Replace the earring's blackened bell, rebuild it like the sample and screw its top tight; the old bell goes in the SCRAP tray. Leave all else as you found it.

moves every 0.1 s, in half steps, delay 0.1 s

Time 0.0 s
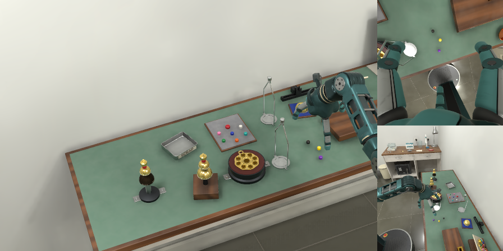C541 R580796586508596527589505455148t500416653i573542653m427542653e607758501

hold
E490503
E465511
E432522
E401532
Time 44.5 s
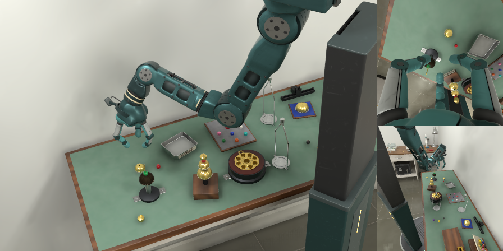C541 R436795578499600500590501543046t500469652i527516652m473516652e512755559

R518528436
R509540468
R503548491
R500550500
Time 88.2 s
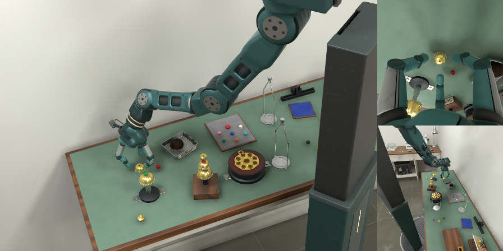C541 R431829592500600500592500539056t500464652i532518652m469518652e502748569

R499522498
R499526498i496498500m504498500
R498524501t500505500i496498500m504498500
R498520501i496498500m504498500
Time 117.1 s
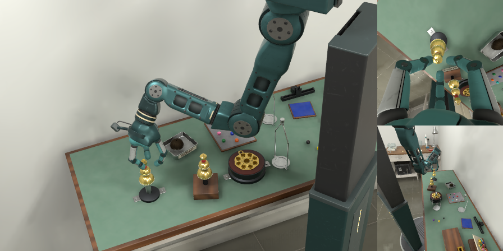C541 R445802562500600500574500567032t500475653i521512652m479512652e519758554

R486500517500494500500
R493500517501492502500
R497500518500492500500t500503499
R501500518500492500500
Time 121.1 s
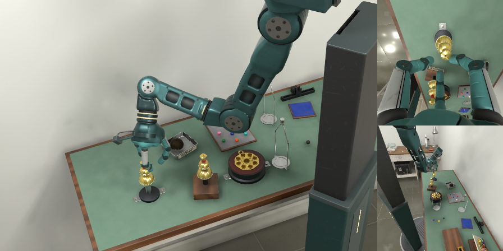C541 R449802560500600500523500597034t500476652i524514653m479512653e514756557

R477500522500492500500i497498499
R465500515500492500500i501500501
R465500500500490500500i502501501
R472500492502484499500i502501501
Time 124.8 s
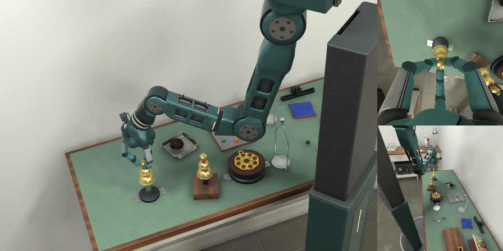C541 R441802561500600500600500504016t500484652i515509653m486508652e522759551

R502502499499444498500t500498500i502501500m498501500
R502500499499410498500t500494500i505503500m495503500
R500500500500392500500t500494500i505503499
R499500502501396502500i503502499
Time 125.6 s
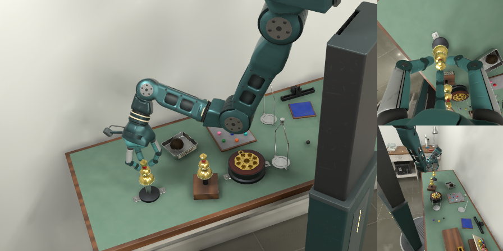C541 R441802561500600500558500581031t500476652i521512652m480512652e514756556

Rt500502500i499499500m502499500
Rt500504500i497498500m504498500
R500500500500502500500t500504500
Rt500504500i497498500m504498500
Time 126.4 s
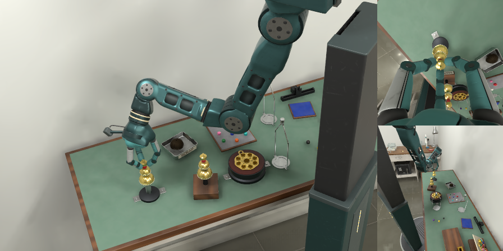C541 R441802561500600500560500580019t500483652i517510652m485509653e514756556

R500502500502558499500t500502499i497498499m504498498
R500502500502590499500t500507497i492496496m509495495
R500500500500604500500t500511495i489494494m513492493
R499500498500600500500t500511495i489493493m514492492
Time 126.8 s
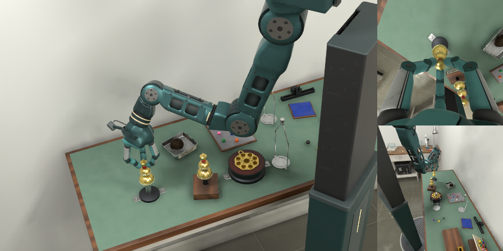C541 R441802562501600501587499549017t500483652i515509652m486508652e519758553

R498498499501564502500t500509496i491495495m511493494
Rt500507497i493496496m508495496
R500498500t500507496i491494495m509494495
R500496500500500500500t500508496i489493494m511493494
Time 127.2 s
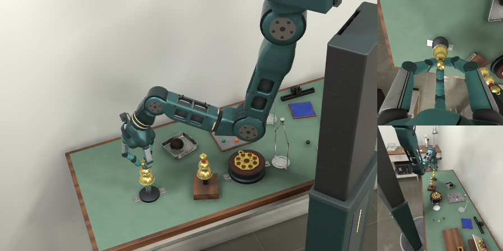C541 R441802561500600500600500504016t500485652i515509652m487508652e522759551

Rt500509495i488493493m512493493
hold
Rm512493494
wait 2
Rt500505498i494496497m506496497
Rt500499500i499500500m500500499
Ri501500500m499500500
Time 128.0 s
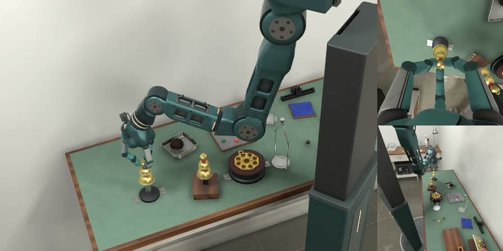C541 R441802561500600500600500504016t500485652i515509652m487508652e522759551

Rt500498500i501501500m499501500
R500498500t500498500i502501500m499501500
R500496500t500497500m498501500
R500488500500492500500t500491500i507504500m492505500
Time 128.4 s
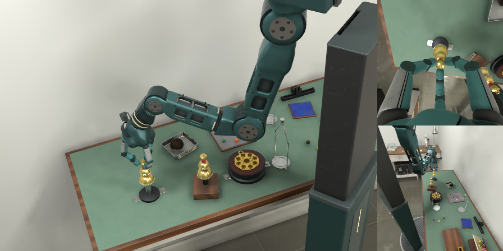C541 R441801561500600500600500504020t500482652i517510652m485509652e522759551

R501480502500482500500t500486500i512507500m487507500
R501470502500474500500t500483500i515509500m484509500
R502460499501470502500i511506500
R502452499503476511500
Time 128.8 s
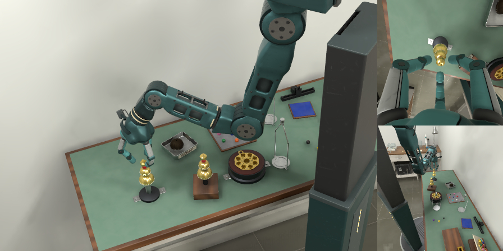C541 R441797562500600500599500515045t500469652i527516652m474515652e520759552

R506448498505484524500
R518450497505488532500
R528454496506490534500
R536464495507490531500
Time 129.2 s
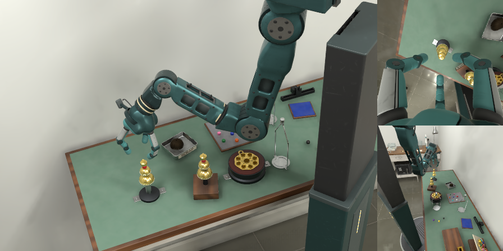C541 R442787561484599503594514529059t500462652i533519652m467519652e526760551

R539474497507490529500
R532482496506492525500
R524486497504494520500
R514494498
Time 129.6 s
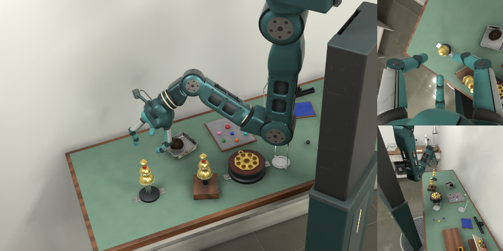C541 R449780560462592506587533537059t500462652i533519652m467519652e543762547

hold
hold
hold
R500500500
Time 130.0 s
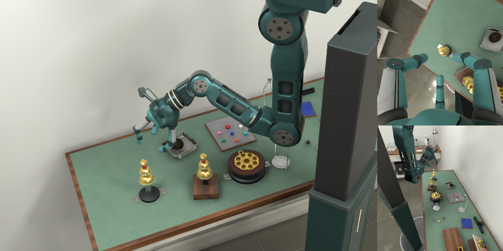C541 R450779560458591506585536539059t500462652i533519652m467519652e546762546

hold
hold
hold
hold
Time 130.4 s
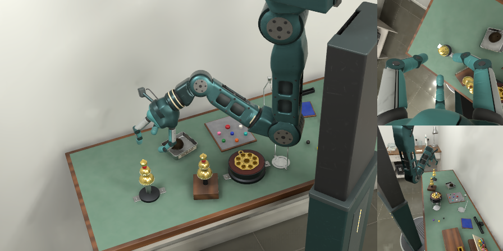C541 R451779560459591506585536539059t500462652i533519652m467519652e546762546

hold
hold
hold
hold
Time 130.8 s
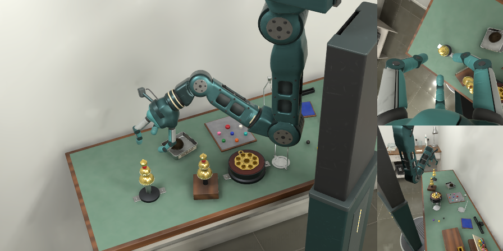C541 R450779560459591506585536539059t500462652i533519652m467519652e546762546

hold
hold
hold
hold
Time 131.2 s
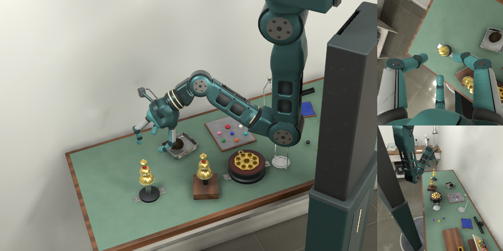C541 R450779560459591506585536539059t500462652i533519652m467519652e546762546

done
